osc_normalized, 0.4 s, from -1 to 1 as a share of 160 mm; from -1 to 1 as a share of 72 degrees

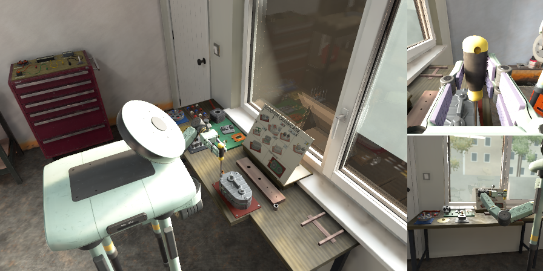R 507 215 280, 3 -100 -3, -100 -3 0, 32. Base. Camera -6 -764 1209, 32 73 -60, 90 -43 -4

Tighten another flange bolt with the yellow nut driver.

[-0.021, -0.006, 0.004, -0.002, -0.003, 0.364, 0.98, 0.000, 0.000, 0.000]
